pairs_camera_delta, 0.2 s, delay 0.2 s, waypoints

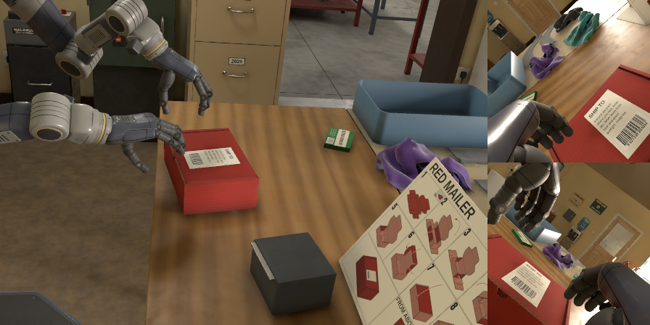R -169 -14 1121, 41 67 62, 81 -58 10, 63, tips 15 8 124, 21 85 126, 4 86 125, -13 86 122, -27 88 109. L -135 -121 1249, -2 87 49, -100 -1 -3, 63, tips 15 -8 124, 21 -86 125, 4 -86 125, -13 -86 122, -28 -88 109. Base. Camera 675, 9 -87 -49

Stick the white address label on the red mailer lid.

R: position x=+50 y=-5 z=-82 rotation rx=-4.7 ry=-13.7 rz=+2.8 grip=+1 thumb thumb_x=+0 thumb_y=+0 thumb_z=+0 index index_x=+0 index_y=+0 index_z=+0 ring ring_x=+0 ring_y=+0 ring_z=+0 little little_x=+0 little_y=+0 little_z=+0 | L: position x=-21 y=-61 z=+39 rotation rx=-0.5 ry=+6.2 rz=-0.7 grip=+1 thumb thumb_x=+0 thumb_y=+0 thumb_z=+0 index index_x=+0 index_y=-1 index_z=-1 middle middle_x=+0 middle_y=+0 middle_z=+0 ring ring_x=+0 ring_y=+0 ring_z=+0 little little_x=+0 little_y=+0 little_z=+0 | base forward=+0 left=+0 turn_left=+0.0
